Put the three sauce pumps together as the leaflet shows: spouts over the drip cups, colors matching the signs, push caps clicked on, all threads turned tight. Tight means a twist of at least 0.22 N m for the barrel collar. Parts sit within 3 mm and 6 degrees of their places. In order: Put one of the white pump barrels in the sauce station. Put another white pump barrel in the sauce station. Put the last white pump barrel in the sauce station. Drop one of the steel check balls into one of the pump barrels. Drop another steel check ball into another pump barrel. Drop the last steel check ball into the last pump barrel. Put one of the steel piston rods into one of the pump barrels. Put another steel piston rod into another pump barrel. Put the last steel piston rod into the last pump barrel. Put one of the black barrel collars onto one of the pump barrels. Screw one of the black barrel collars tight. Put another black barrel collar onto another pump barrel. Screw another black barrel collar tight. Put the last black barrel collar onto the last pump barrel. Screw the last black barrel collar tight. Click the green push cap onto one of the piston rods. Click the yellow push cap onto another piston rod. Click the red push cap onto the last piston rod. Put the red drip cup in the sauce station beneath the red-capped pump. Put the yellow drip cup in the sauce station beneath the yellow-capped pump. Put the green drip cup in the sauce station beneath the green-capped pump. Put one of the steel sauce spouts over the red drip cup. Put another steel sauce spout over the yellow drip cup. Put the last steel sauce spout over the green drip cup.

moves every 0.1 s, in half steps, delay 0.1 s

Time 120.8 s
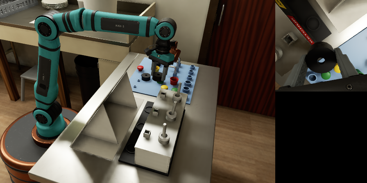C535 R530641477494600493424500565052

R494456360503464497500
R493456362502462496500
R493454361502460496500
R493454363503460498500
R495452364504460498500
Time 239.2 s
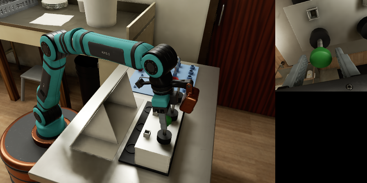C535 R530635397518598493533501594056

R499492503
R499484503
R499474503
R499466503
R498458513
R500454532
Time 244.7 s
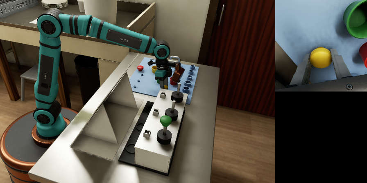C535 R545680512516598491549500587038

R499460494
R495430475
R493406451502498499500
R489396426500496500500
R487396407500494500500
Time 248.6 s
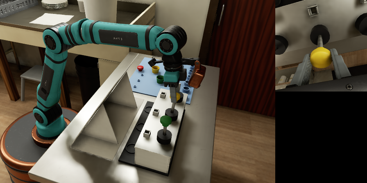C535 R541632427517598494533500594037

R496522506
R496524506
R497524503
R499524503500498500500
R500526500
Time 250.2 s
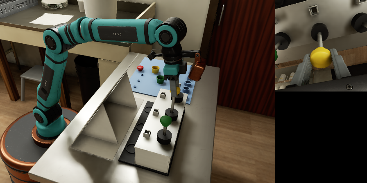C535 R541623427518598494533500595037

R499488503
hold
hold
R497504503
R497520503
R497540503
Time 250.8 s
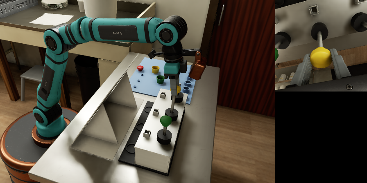C535 R541624427518598494533500595037

R499554503499500498500
R497550503
R495538504
R497524503497500499500
R499514503
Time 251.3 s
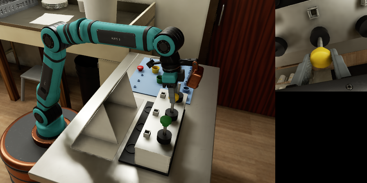C535 R540633427519598493533500595037

R499506503
hold
hold
hold
R499496503500500500519
hold
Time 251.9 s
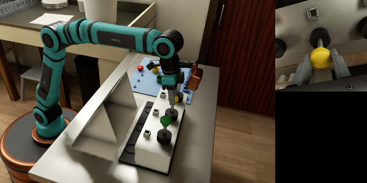C535 R540634427519598493533501595038

hold
hold
R499494503
R499486503
R499476503
R496466501
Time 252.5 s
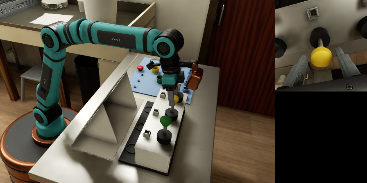C535 R540633428518598493533501595056

R496460512
R493454530
R487460561501500502500
R482470595501502504500
R476488620
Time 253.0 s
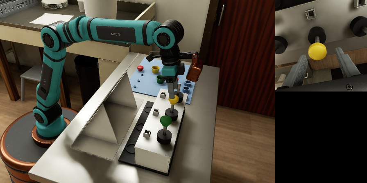C535 R539626433518598493533501594056

R475504636502500506500
R475518638502500506500
R477528638505500507500
R478532635504500505500
R478534635504500505500
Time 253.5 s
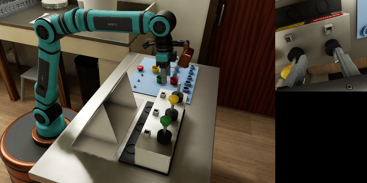C535 R535628461514599494533501594056

R478536635502500506500
R476538636502500506500
R477540633504498505500
R477538633504498505500
R477538633504500505500
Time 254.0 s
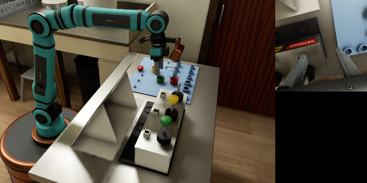C535 R530637490510599496533501594056

R475538634504500505500
R472540633504502505500
R470540631504502505500
R467540630504502505500
R468542630502502506500
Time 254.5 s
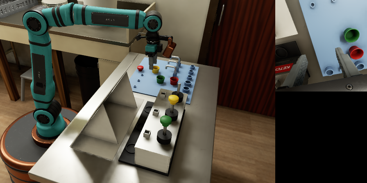C535 R525646518506600497534501594056

R466542629502502506500
R464542630504502505500
R464544628
R464548626503502503500
R466554621503504503500
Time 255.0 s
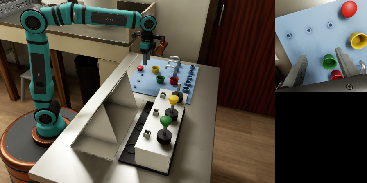C535 R518656546503600498535501594056

R468562614504504505500
R474564594
R482556565
R490540534
R495522515
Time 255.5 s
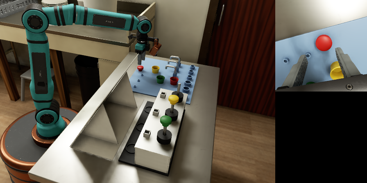C535 R513668566500600499537501593056

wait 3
R497496499
hold
R497496497
R496496495
hold
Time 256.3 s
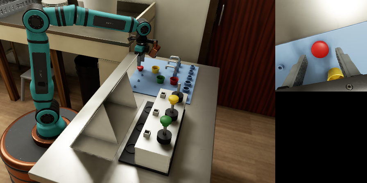C535 R512670567500600500537500593056

hold
hold
R497508499
R497520499
R497534499
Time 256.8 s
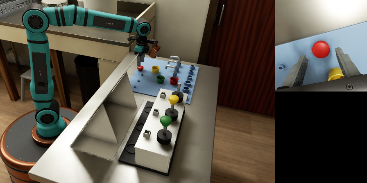C535 R512672567500600500537500593056

R499542498
R497540499
R497532499
R497518499
hold
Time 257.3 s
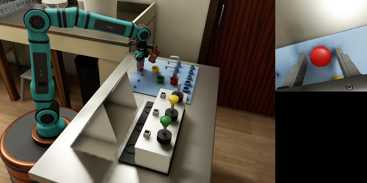C535 R512680567500600500537500593056

hold
R497496499500500500460
R497496499500500500460
R497496499500500500460
hold
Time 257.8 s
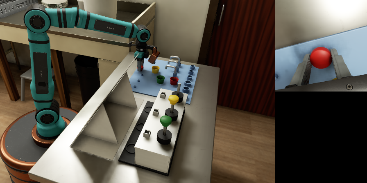C535 R512680567500600500537500593038

R497494499
R499480496
R501460491
R509436468
R518418441
R528412414
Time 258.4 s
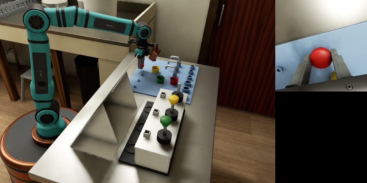C535 R514671563500600500537500593038

R536418394500498500500
R538426384
R541430379
R540434377
R540436375
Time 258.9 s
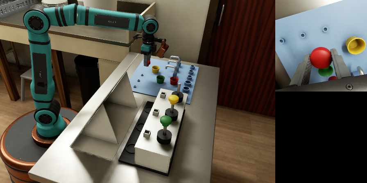C535 R522655539500600501536499593038

R542438375497498499500
R542438375
R542438375
R540438374500498500500
R540438374
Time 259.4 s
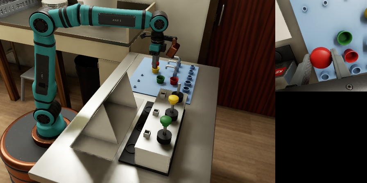C535 R532641510500600500535500594038

R541440374
R542440376
R542442376
R541442374498498501500
R543444373
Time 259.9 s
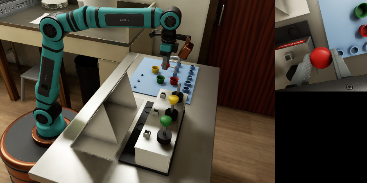C535 R541630486500600501534499594038

R543450372
R542460374
R537482389499498498500
R529504409
R519516445
